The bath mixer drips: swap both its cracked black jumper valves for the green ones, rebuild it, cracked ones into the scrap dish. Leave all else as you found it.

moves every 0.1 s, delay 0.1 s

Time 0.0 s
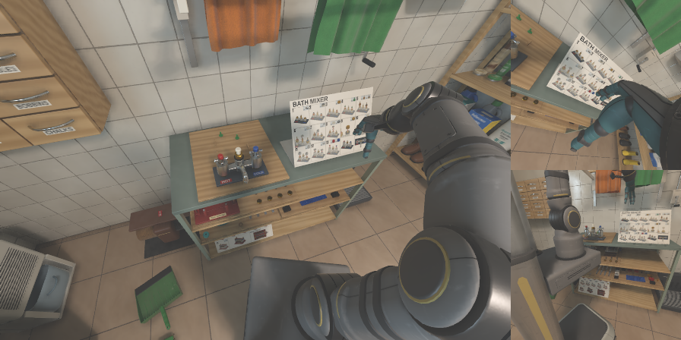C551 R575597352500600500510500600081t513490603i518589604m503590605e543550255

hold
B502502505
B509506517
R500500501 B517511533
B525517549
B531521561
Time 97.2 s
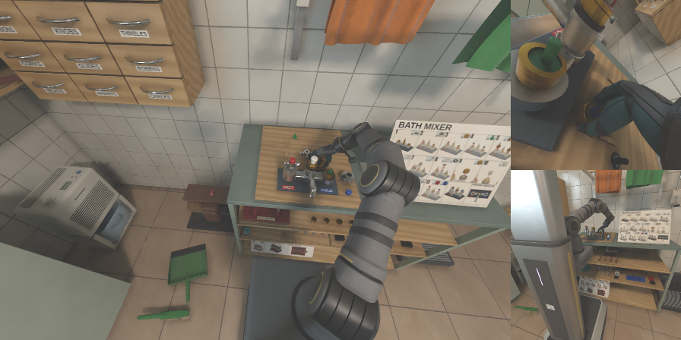C551 R567658385500600500405500532036t513514605i518563605m504564605e569588308

Rt502524494i499482496m500490498
R500498500t502524493i499481495
R500493499500503500500t502525493
R500485498500506500500t502526492m500490497
R501472495500510500500
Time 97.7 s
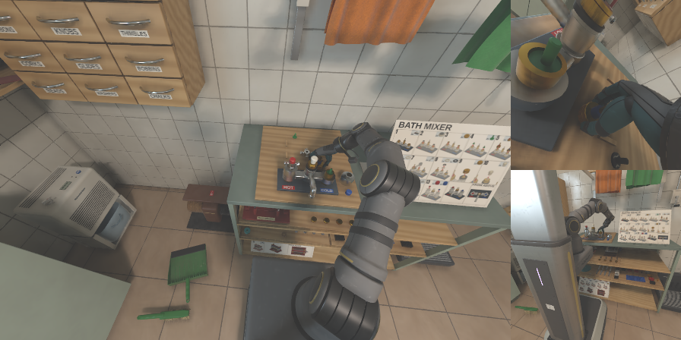C551 R567658384500600500406500533034t513516604i517562605m503563605e569587308

R501460490500514500500t502527492
R502450480500518500500i500481495
R502446470500521501500
R504450461500522501500
R504460457500522500500t502526492i499483495m501491497
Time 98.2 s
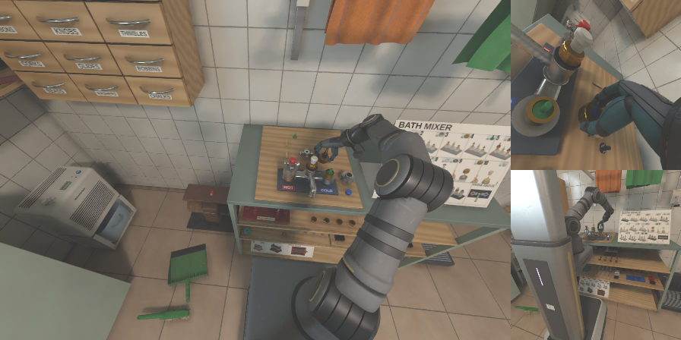C551 R567640378500600500416500554034t512516604i518562605m503562605e566570296

R504476460499518500500t502525493
R503492467499514500500
R502505480499509501500
R501511490
R500510497499502500500
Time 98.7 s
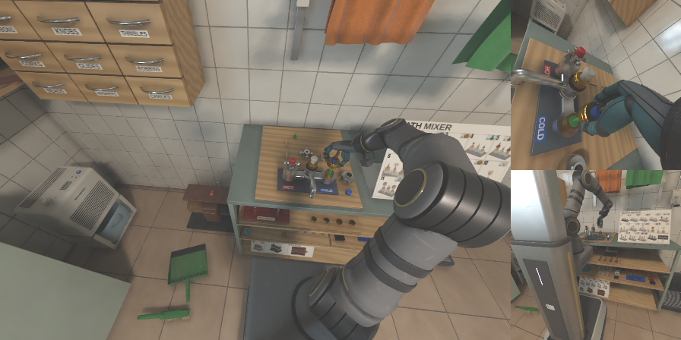C551 R568631363500600500433500574034t512515604i517562605m503562605e557556279

hold
hold
hold
hold
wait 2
R501503500501500500500
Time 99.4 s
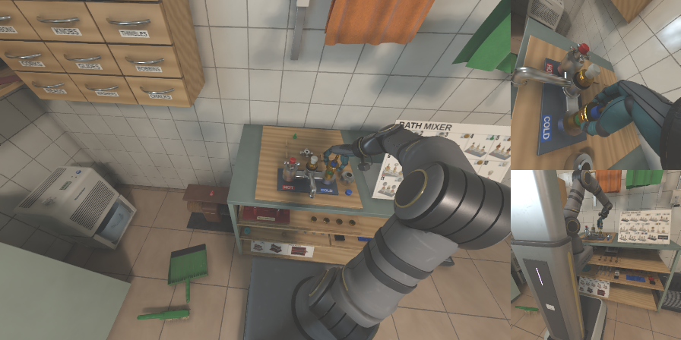C551 R568633362500600500434500575034t512515604i517562605m503562605e557556279

R501506499501499500500
R501509499501495500500
R500508499501490500500
R500507500500480500500
R500506500500471500500
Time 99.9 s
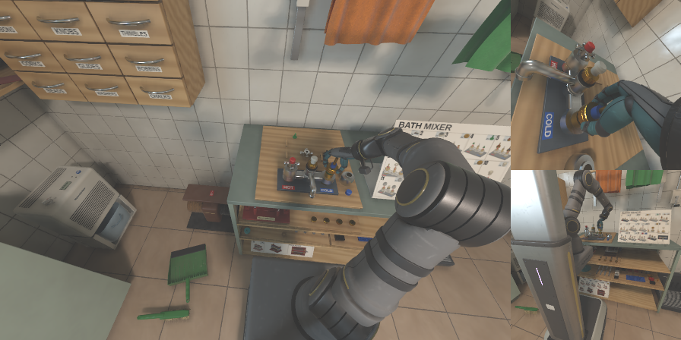C551 R568636361500600501428499570034t512515604i517562605m503562605e558557280

R501505500500463500500
R501505500500459500500
R501504500500456500500
R501504500500455500500
R502503500500456500500
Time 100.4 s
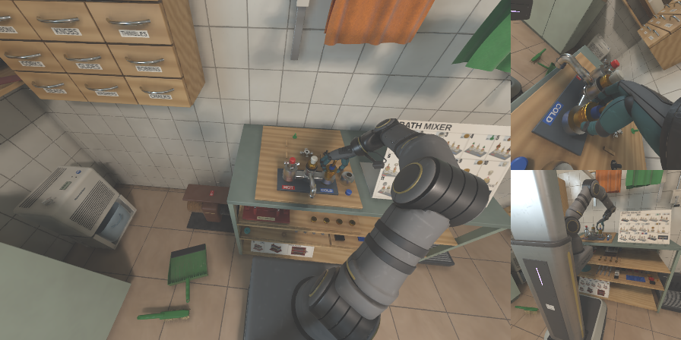C551 R569639361500600501401499517034t512515604i517561605m503562605e566565290

R501503500500456500500
R501503500500457500500
R501503500500461500500
R501502500500474499500
hold
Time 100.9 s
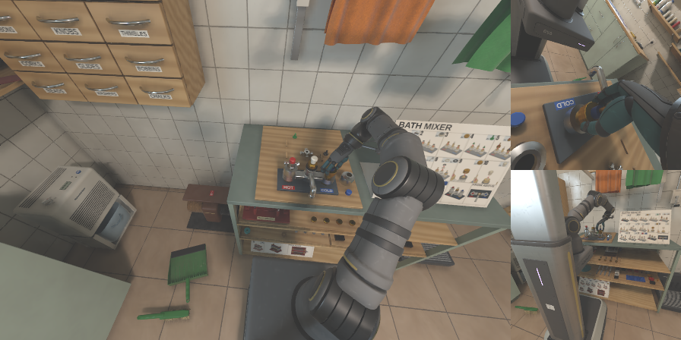C551 R569640361499600501412499453034t512515604i517561605m503562605e569578302

hold
R500499500500500500500
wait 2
R500500501t503527492i500482495m500490497
R500501501499503500500
R500502500499514499500
R500501500500528500500
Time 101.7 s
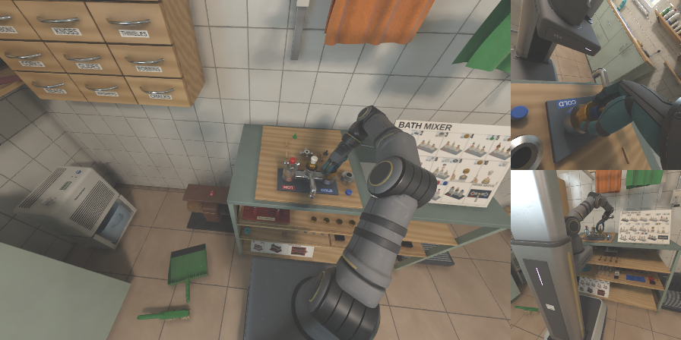C551 R569641361499600500414500449034t513516604i518562605m503562605e568580304

R499500500500545500500
R499500500500557500500
R499500501500564500500
R499500501500566500500
R499500501500566501500
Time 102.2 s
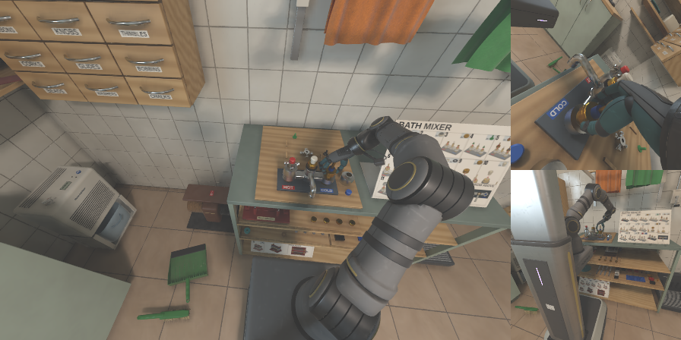C551 R569641361500600500401500514034t513515604i518561605m503562605e568568292

R500500501500566500500
R500501501500566500500
R500501501500565500500
R500500501500557500500
R501501501500547500500
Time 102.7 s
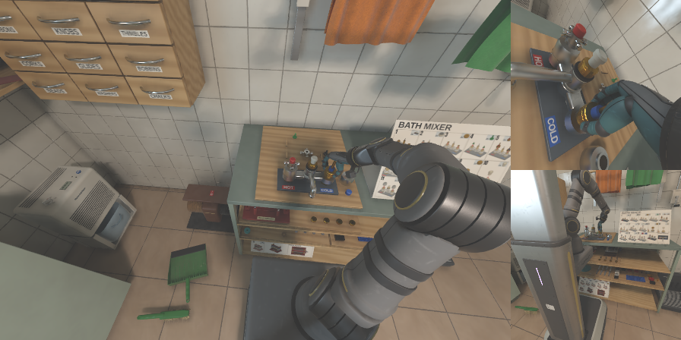C550 R568641362500600500461500592033t512515604i518561605m503562605e554555277

R501501501500541499500e474494494
R501501501500537499500
R500500501500534500500
R500500500500531500500
R500500501499530500500e478501506
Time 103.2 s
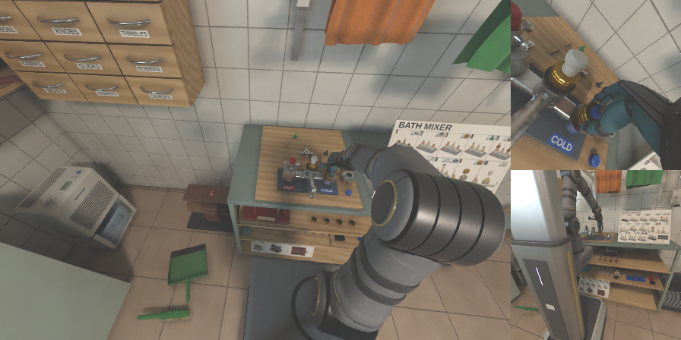C551 R568641362499600500527500596033t512516604i518561605m503562605e543552274

R501501501499533499500
R501500501499541499500
R502500501499550498500
R502499501499558498500e468515530
R503499501498563498500
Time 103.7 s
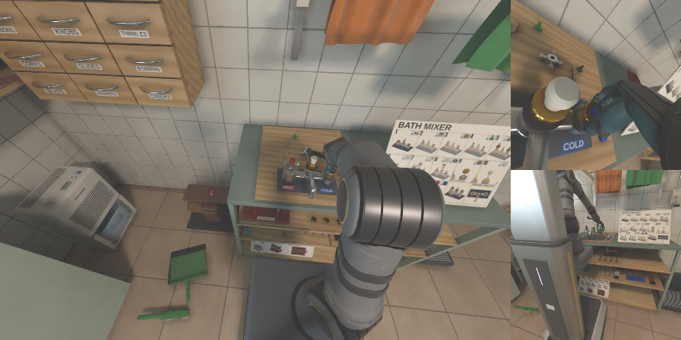C551 R568641362497600501575501566033t512516604i518561605m503563605e533553278

R502499500498565498500
R502499500498566499500
R502499500499566499500
R502499500499566500500
R501499499499566500500
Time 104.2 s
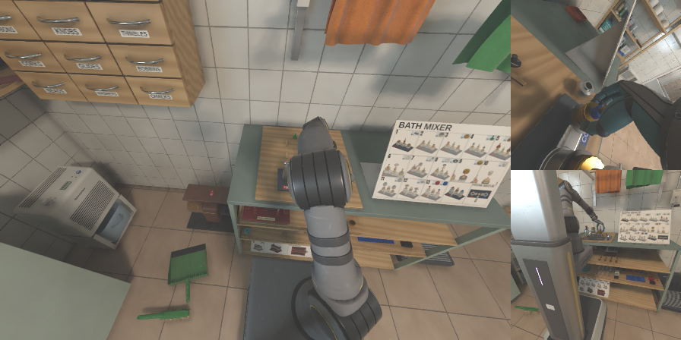C551 R569641362499600501596501472033t513516604i518561605m503562605e522566297

R501499499499566500500
R501499499499566500500
R501500499500564500500
R500499499500557501500
R500500499500547501500e535514510
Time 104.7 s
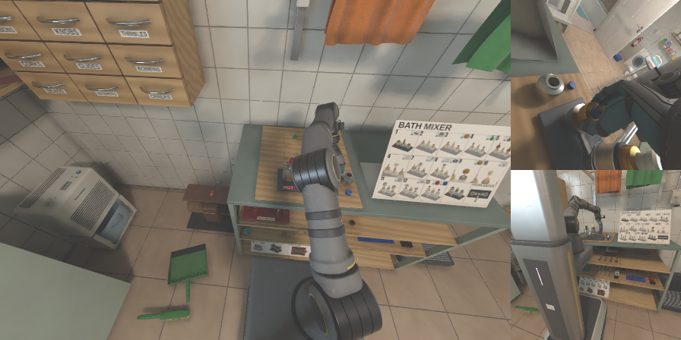C551 R570641362500600501525500403033t512516604i518561605m503562605e531584314

R500499500499530501500
R500499500
hold
hold
R500499500t503522495i499486497m501492498
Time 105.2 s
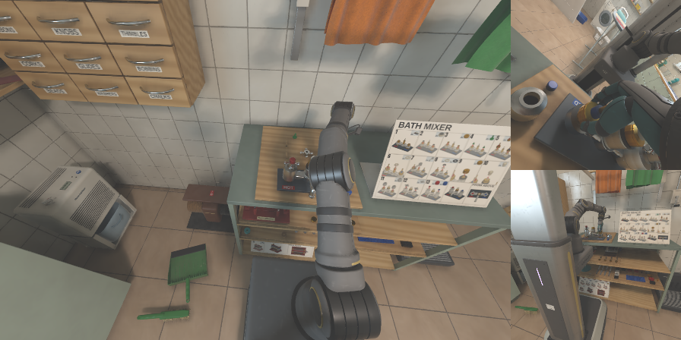C551 R569641361500600500481500402033t512516604i518561605m503562605e541588317

R499499499500498500500t501508499i499494499m500497499
R499499499500487500500t500499500i500501500m500501500
R500500500501473500500i500501500
R500500500501456500500t499499500i500502500m500502500
R501500500500444500500t499499500i500502500m500503500
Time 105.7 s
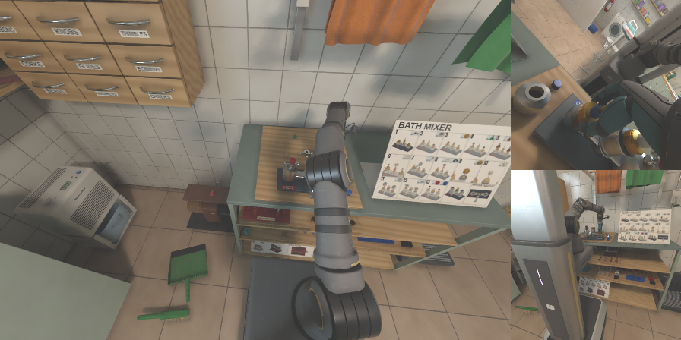C551 R569641361500600501501501400038t514513605i518563605m503564605e538586316

R501499501500437499500t499495500i500505500m500505500
R501499501500435499500i500506500m500505500
R500499501500435499500t500497500i500504500m500503500
R500499501500434499500
R500499501500434499500t500501500i499500500
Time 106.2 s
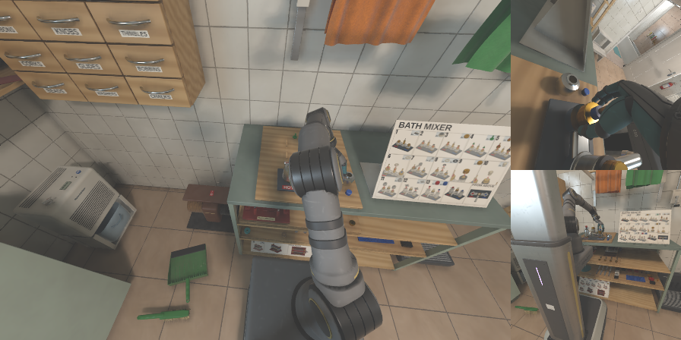C551 R570641362499600501582501443048t513509605i518569605m503569605e525572305

R500499501500434499500
R499500500500435499500
R499500500500435500500
R498500500500435500500
R498500500500437500500
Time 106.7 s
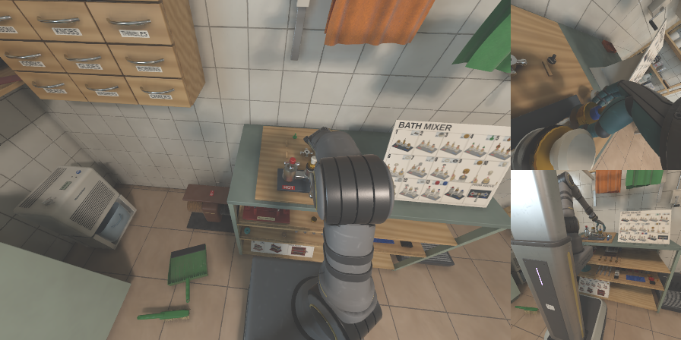C551 R569641362499600500592501539047t513509605i517569605m503569605e528557285

R499500500501447500500
R500500500501459500500
R501499500501466500500
R501499500500469500500
R502499500500469500500
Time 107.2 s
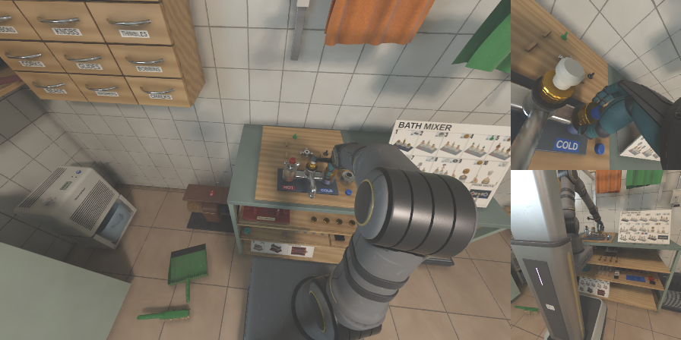C551 R568642362500600499542501591047t513509605i517569605m503569605e539552275

R501500500500469500500
R500500500501469500500
R499499500501468501500
R499496501501460501500e523505506
R500493501500449501500
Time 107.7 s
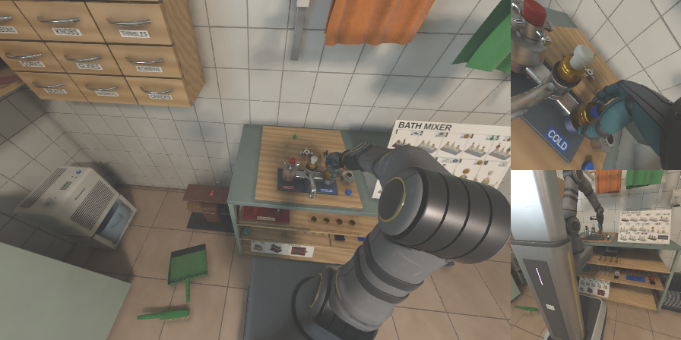C551 R568641362500600500496500600047t513509605i517569605m503569605e547552275

R501491500500440500500
R501490499500436500500
R501491499500435500500
R501493498500435501500
R501497498499435500500
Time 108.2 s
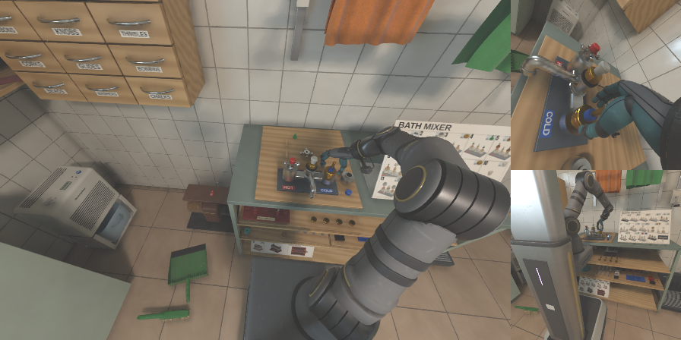C551 R568637362500600501417500556047t513509605i517569605m503569605e560558283

R502500498499436500500
R502503499499436499500
R502505499499436499500
R501508499499435499500
R501510499499436499500
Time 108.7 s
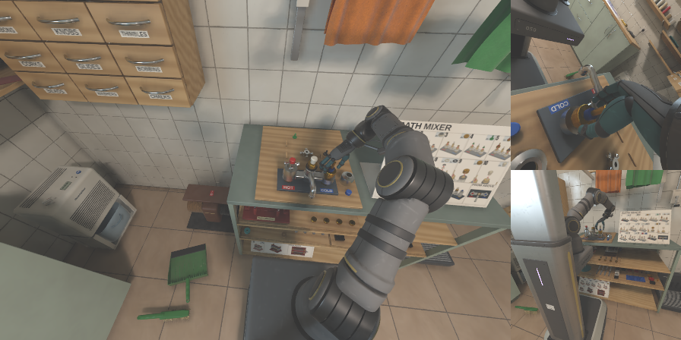C551 R569637361499600501408500461047t513510605i517569605m503569605e568574299

R501511500499442499500
R501510500499451498500
R501507500499467498500
R500503500500483498500
R500500500500494499500
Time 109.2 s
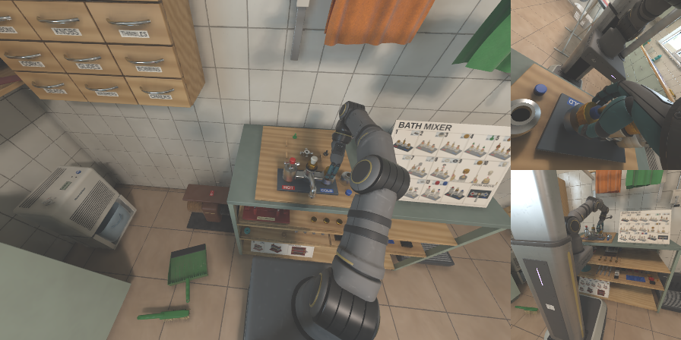C551 R569641361499600500459500409047t513510605i517569605m503569605e563585310

hold
R500500500
hold
hold
Rt500504500i500496500m500496500
R500500500500501500500t500509500i500491500m500491500
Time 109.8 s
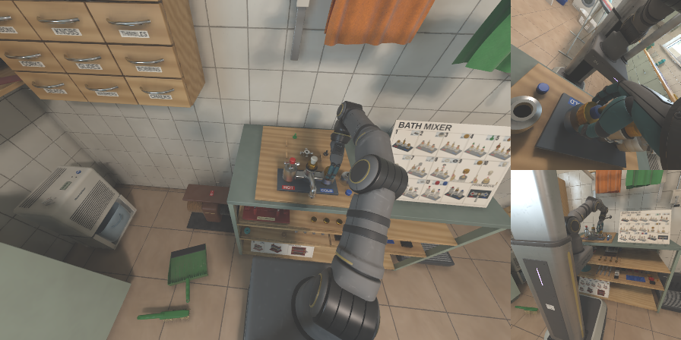C551 R569641361499600500461500408047t513510605i517569605m503569605e562585311

Rt500512500i500488500m500488500
Rt500501500i500499500m500501500
R501499499500501500500t501510498i500496499m500501499
R501500500500503500500t502520495i500490497m501497498
R500500500500513500500t502527492i500485496m501493498
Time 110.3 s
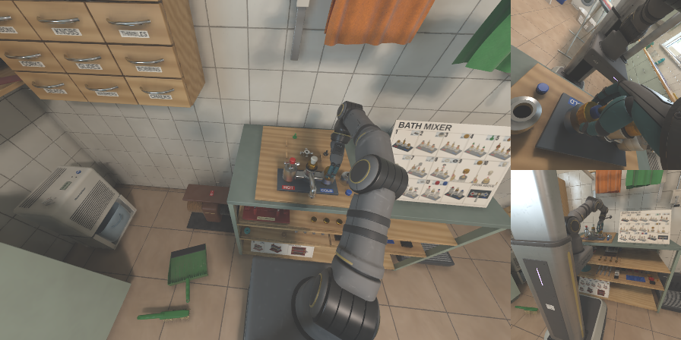C551 R569641361500600500460500408036t512514605i518563605m503564605e563585310

R500499499500526500500
R499499499500543500500t503528492i499482496m500490498
R499499499500555500500t504527492
R499499499500562500500m500491498
R499499500500564501500
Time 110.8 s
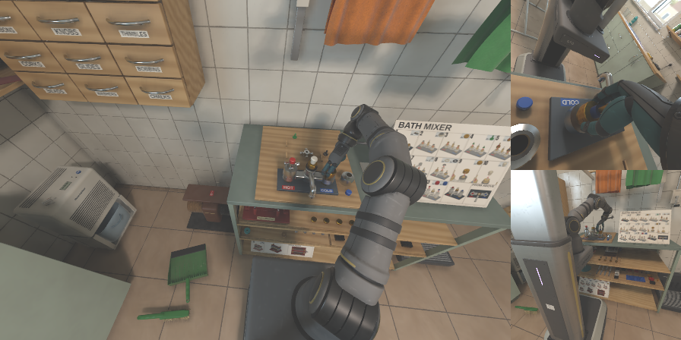C551 R569642361500600500418501442034t512515604i518562605m504562605e567582306

R499499500500565501500
R499499500500565501500
R499499501500565501500
R499499501500565501500
R499499501500565500500
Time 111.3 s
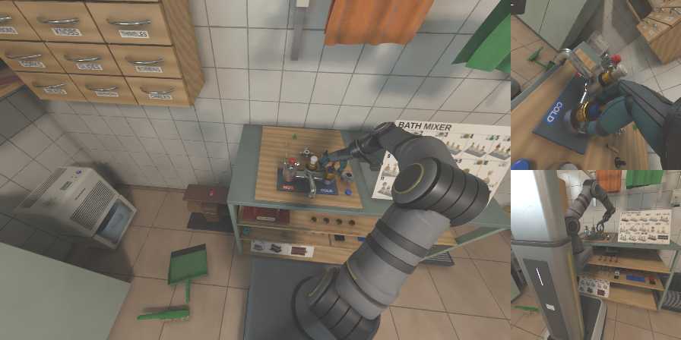C551 R568642362500600500407500537034t513515605i518562605m504561605e567566290

R499499501500565500500
R500499501500565500500
R500500501500563500500
R500500501500553500500
R500500501501543500500
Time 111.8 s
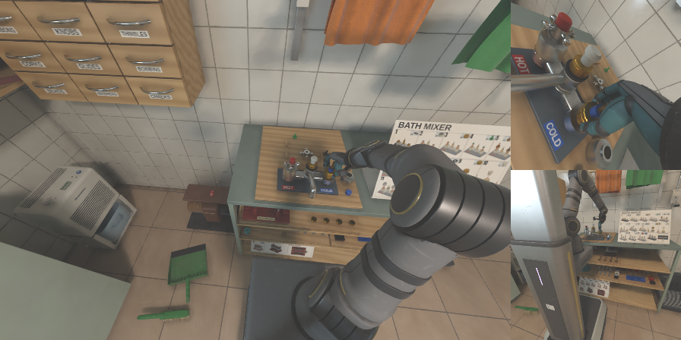C551 R569642362500600499480501598034t512515605i518562605m504561605e553554277

R500500501500535500500
R500500501500532499500
R500500501500531500500t505528491i499483495
R500500501501530500500e478500503
R500500501500530500500
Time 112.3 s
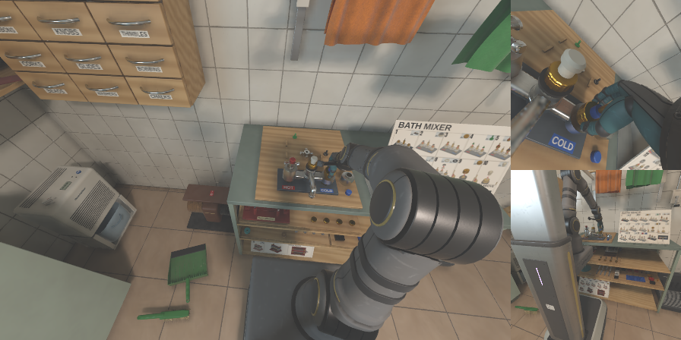C551 R569642362499600500534501594034t513515604i518562605m503562605e544552274

R500499501500530499500
R501500502499537499500
R501499502500549499500
R502499502500559499500
R502499501500564498500
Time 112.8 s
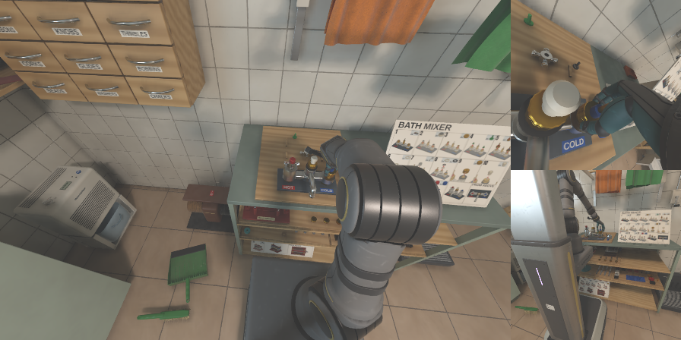C550 R569642362498600500580501559034t514515604i517562605m503562605e534553279

R502499501500565499500
R502499501500565499500
R502499500500565500500
R502499500499564500500
R502499500499564500500
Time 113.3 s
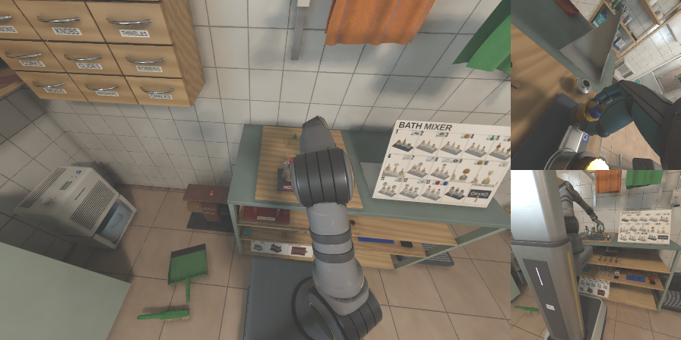C551 R569641362500600501593501464034t514515604i517562605m503561605e524564296

R502499500499564500500
R501499499500565500500
R501500499500565500500
R501499499499559501500
R501499499499550501500t502528492
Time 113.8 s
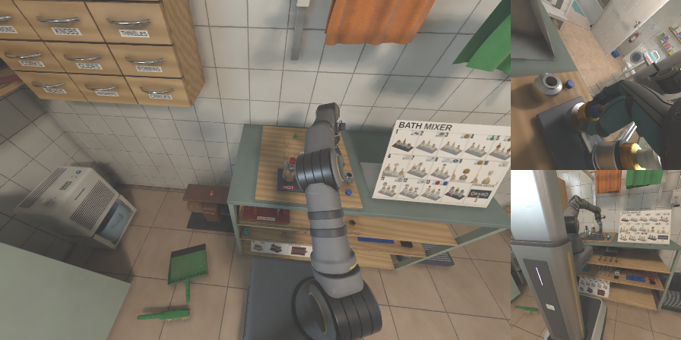C551 R569642361501600501521501402034t514515604i517562605m503562605e531582313

R501499499499534501500
R501499499500518500500
hold
R501499499500502500500
hold
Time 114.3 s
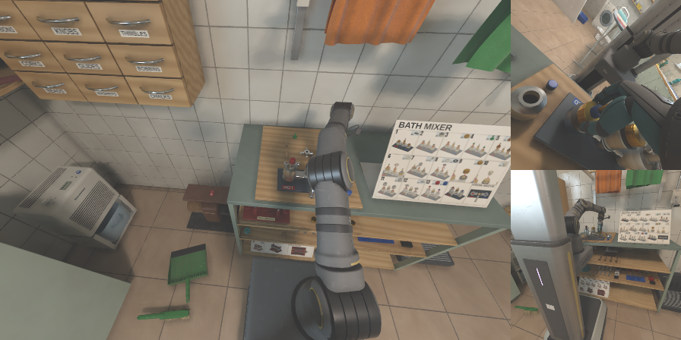C551 R569642361500600500482500402034t512515604i517562605m503562605e540587316

Rt504527492i500484496
Rt502513498i500492499m500496499
R501498499t501500500i499500500m500500501
R501498499500491500500t500499500i499501500m500501500
R501499500500478500500t500499500i500502500m500502500
R501500501500462500500t500499500i500502500m500502500
R501500501500449500500t500498500i500503500m500503500
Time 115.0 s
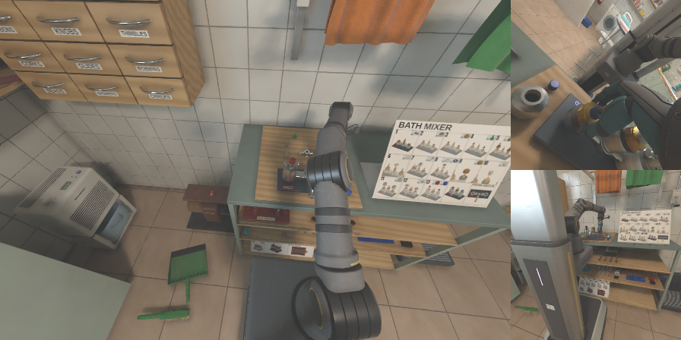C551 R569641361500600500491500400039t512512605i517564605m503563606e538586316

R500500501500440500500t500495500i500505500m500506500
R500499500500436500500t500497500m500504500
R500499501500435500500
R500499501500435499500
R499499501501435499500t501501500
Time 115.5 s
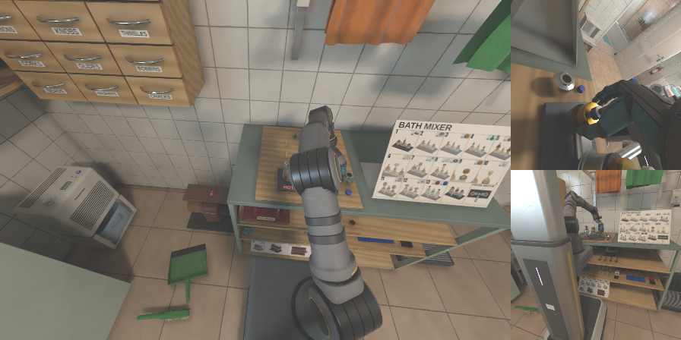C551 R570641362499600500571501430047t512509605i517569605m503569606e525574306

R499500501501436499500
R499500501500436500500
R499500501500435500500
R498500500500435500500
R498500500501436501500
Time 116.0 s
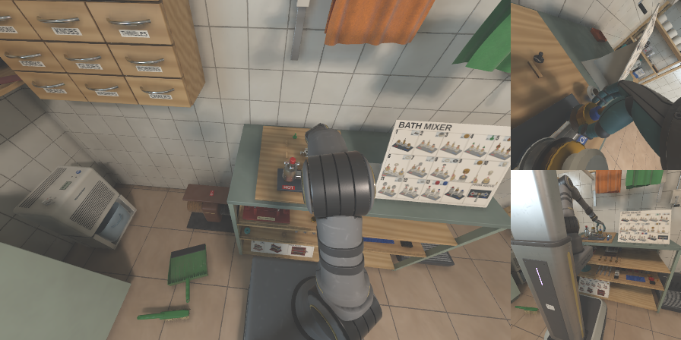C551 R570641362500600499598500522047t513510605i517569605m503569606e527558287

R498500500501443501500
R500499500501454500500
R500499500501464500500
R501499500501469500500
R501499500500470501500
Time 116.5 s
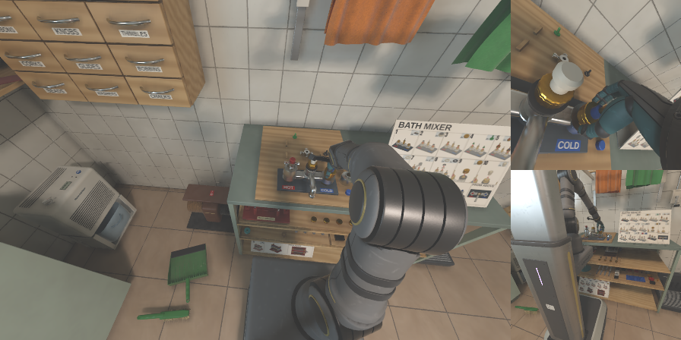C551 R568642362500600499550501587047t513510605i517569605m503569606e539552276

R501499500500470500500
R500499501500469500500
R500500501501468500500
R500498501501464501500e522504505
R500495501501453501500
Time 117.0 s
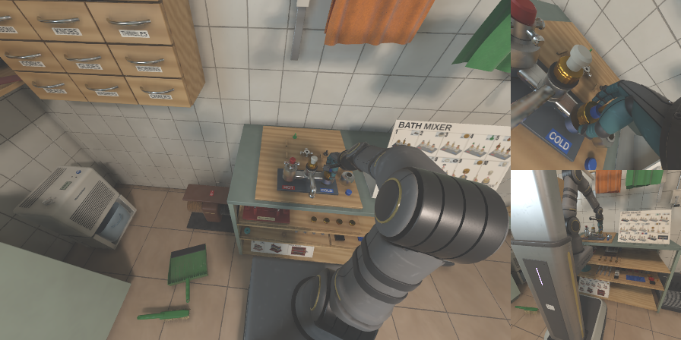C551 R569642362501600499505501600047t513510605i517569605m503569606e546552275

R500492500500443501500
R500490500500437501500
R500490499500435500500
R501492498500435500500
R501495498500435500500
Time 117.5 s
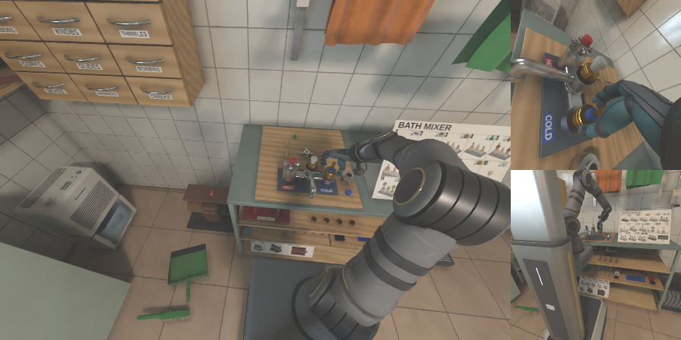C551 R568638362500600500429500571047t513510605i517569605m503569606e559558282

R502499498499436500500
R502501498499436500500
R502504499499436499500
R501507499499435499500
R501510499499435498500
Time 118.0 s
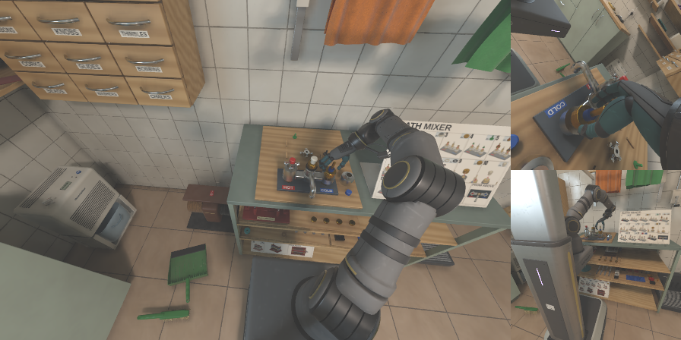C551 R569637361499600501402499479047t513510605i517569605m503569606e568573298

R501511499499439498500
R501510500499447498500
R501507500499460499500
R500504500499477499500
R500502500
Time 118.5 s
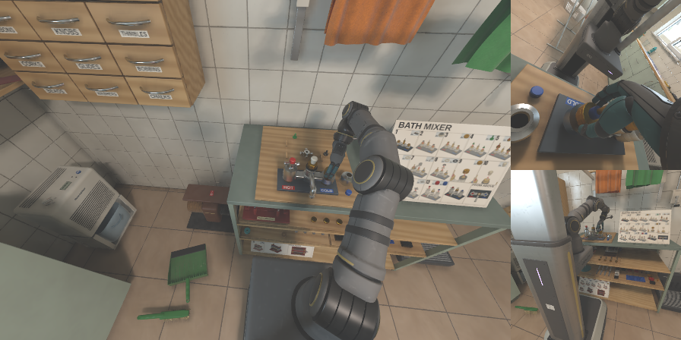C551 R569641361499600501454500411047t513510605i517569605m503569606e564585310

hold
hold
R500500500500500499500
hold
hold
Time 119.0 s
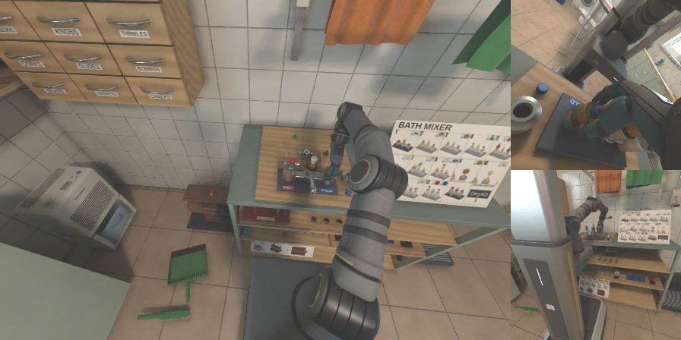C551 R569642361499600500461500408047t513510605i517569605m503569606e563585311

Rt500505500i500496500m500495500
Rt500510500i500490500m500489500
Rt500512500i500488500m500488500
R501499500500501500500t500502500i501500500m500500499
Rt500512498i500497499m500499498
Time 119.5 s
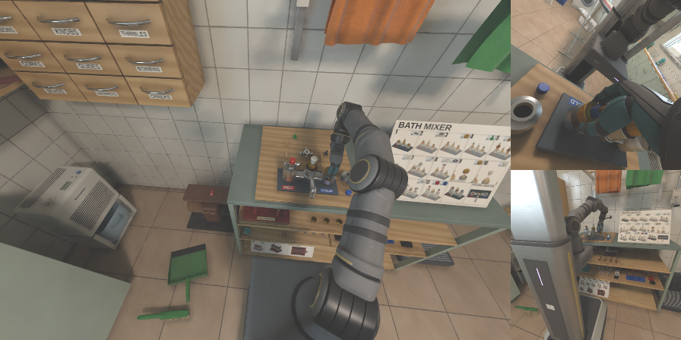C551 R569642361500600500461500408036t513513605i517562606m503562606e562585311

R500500500500503500500t501523494i500490497m501495497
R500500499500513500500t502526492i499486496m501492497
R499499499500526500500
R499499499500543500500t503528491i499483496m500489497
R499499499500555501500t503528492
